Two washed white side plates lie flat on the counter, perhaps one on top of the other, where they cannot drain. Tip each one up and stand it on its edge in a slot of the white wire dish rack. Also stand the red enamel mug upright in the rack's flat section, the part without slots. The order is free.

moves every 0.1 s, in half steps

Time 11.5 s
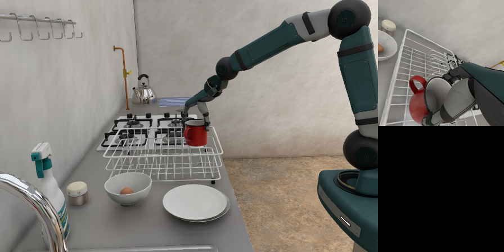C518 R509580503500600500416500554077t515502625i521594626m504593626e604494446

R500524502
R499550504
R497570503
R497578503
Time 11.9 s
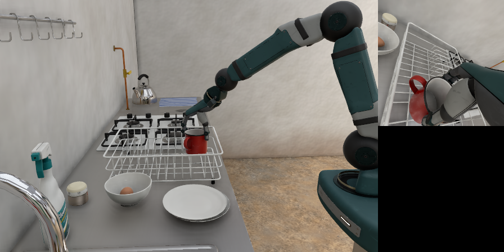C518 R509591504501600500416501554077t515502625i521594626m504593626e601495449

R500580502
R500572502
R500556500
R500540500
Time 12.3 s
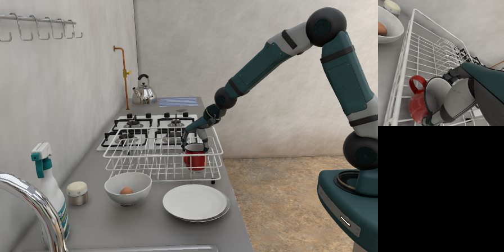C518 R509605504501600500416501554077t515502625i521594626m504593626e594498453

R502524498
R502512498
R500504500
hold
hold
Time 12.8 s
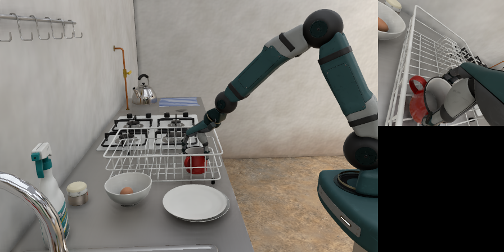C518 R509608504500600500416500554077t515501625i521594626m504593626e592499454

Rt501512500i499491501m501496500
Rt501506501i500496501m501498500
Rt500497501i501503501m502504501
Rt500493500i502507500m502509500
Rt500490498i502509498m502511499
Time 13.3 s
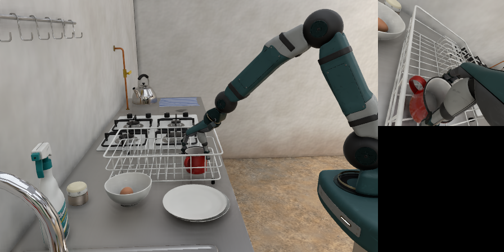C518 R509608504500600500416500554089t515495625i523600626m506599626e592499454

R500502500t500492498m501509499
Rt500493498i501504499
Ri500503500
Rt500499500m500501500
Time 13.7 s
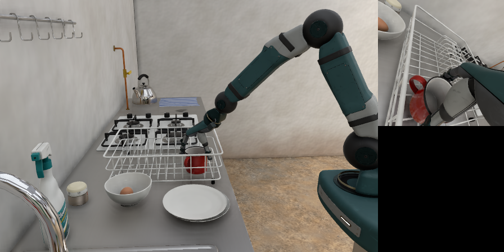C518 R509608504500600500416500554096t515488623i524606624m506606625e592499454

R500494500
R500478500
R500460500
R500444500
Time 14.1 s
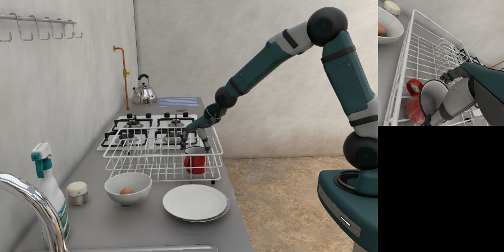C518 R509602504500600500416500554096t515488623i523604625m506606625e594498453

R500440500
R500450500
R500468500
R500486500
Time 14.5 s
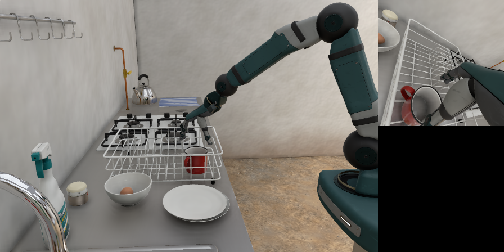C518 R509593504500600500416500554096t515488623i523604625m506606625e599496450

hold
hold
R493486486501494496500t500511501i500491500m500490500
R486472470500486492500t500513501i500488500m500488500
R479466455501478486500t500512501i501488500m500488500
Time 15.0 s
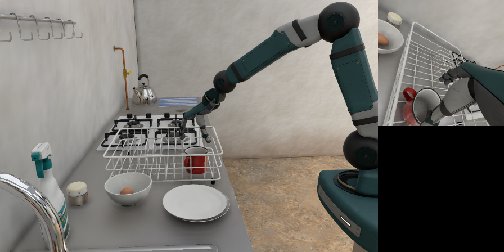C518 R508590501503600500414503550088t515494624i523596626m506598625e599495449

R474470441499472484500t500509501i501489500m500488500
R467480432500470482500i500487500m500488500
R467492425501468484500t500503498i500488500m500488500
R465502423501466484500t500507499i500488500m500488500
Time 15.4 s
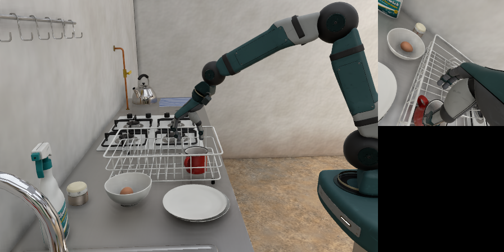C518 R502586488515599503406514530064t515504625i524581625m506584625e597496446

R466508421501468484500t500509499i500488500m500488500
R466514421501468484500t500511500i500488500m500488500
R466518421501468484500t500511500i500495500m500488500
R466522421501466484500t500511500i500495500m500495500
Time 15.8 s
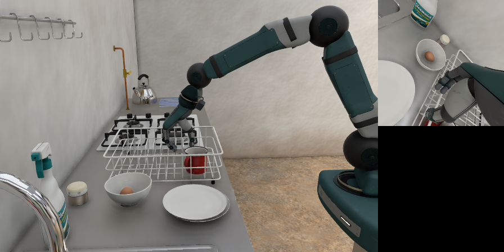C518 R496588472526596509403525507039t515515624i524568625m506570625e589498444

R466526421501466484500t500511500i500497500m500496500
R467530424501468484500t500504500i500499500m500499500
R469534426501468486500t500507499i499495499m500494499
R469544426503468486500t500504500i500499500m500499500
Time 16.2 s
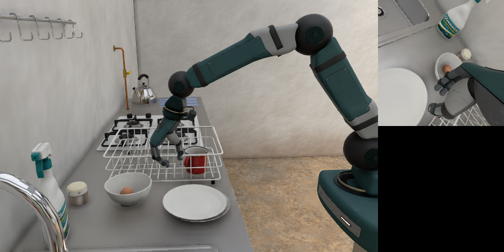C518 R490594457534592518408536484027t515524624i524566625m506565625e579503442

R470552428503470486500t501509498i499495499m500496498
R476556440502476488500t502519495i499491498m500492497
R482554451502482492500t500500501i500501500m500502500
R489542467501488496500t499495502i501504501
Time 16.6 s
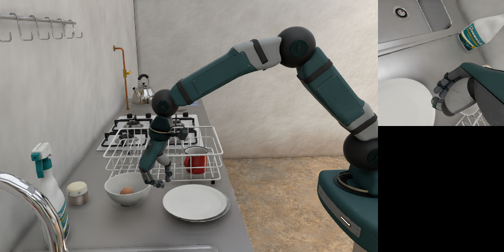C518 R484606445537589526416544468006t517538622i523559624m506559623e569510438

R494528482m500506502
R498514491500498500500
hold
hold
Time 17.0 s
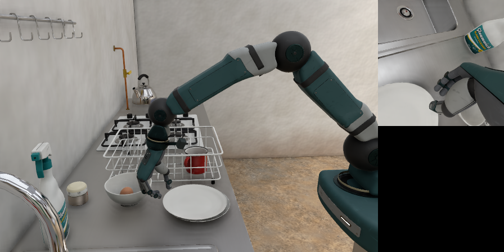C518 R484609442537589527418545466022t515528625i524565625m506565625e567512437

R500500500
R500502500
R500516498
R503532495
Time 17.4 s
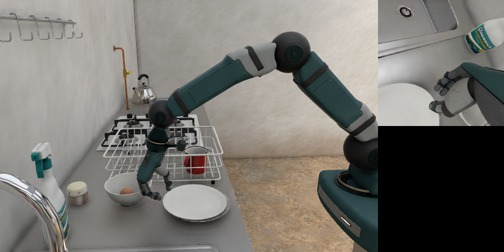C518 R484612442537589527418545466022t515528625i524565625m506565625e566512437

R505544495
R505548497
R506542499
R510532502
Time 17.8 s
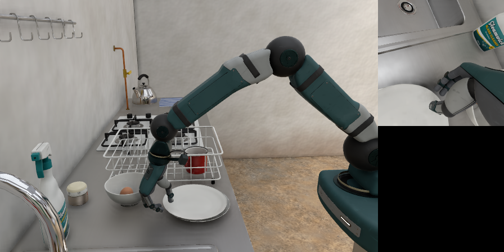C518 R485621441537589527418545466022t515528625i524565625m506565625e563515437

R513518505
R517508506
R513502505
R509500504
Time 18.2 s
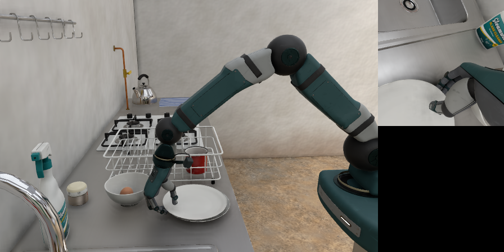C518 R488623442537589527418545466022t515528625i524565625m506565625e564514437

hold
hold
hold
Rt500507500i500495500m500495500
hold
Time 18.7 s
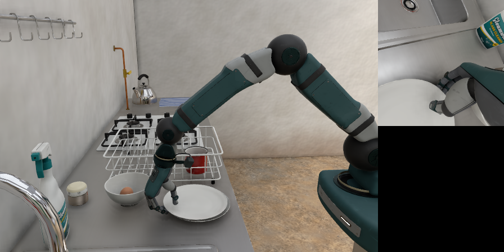C518 R488623442537589527418545466018t515531625i524564626m506564626e565514437

Ri500497500m500498500
Rt500506500i500501500m500501500
Rt500505500
Rt500505500
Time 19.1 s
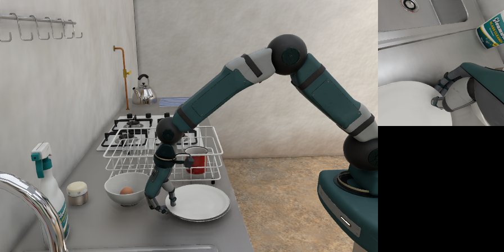C518 R488623442537589527418545466011t515538625i524564626m506564626e565514437

Rt500506500
Rt500504499i499496499m500497499
Rt501515494i498489497m500491497
Rt500502500i500494500m500494500
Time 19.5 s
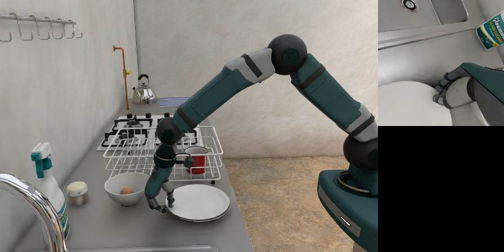C518 R488623442537589527418545466000t516547623i523560625m506561625e565514437

Rt500502499i500498499m500498499
Rt502513494i499493497m499494496
Rt504527485i498488494m499488493
Rt504530483i497485494m499486493
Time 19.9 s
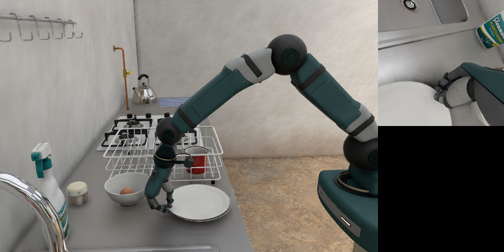C518 R488623442537589527418545466000t516549622i524559624m506560624e565514437

R500498500t504527485
R498496500t504525485
R495494497t504524486m500485493
R489494496
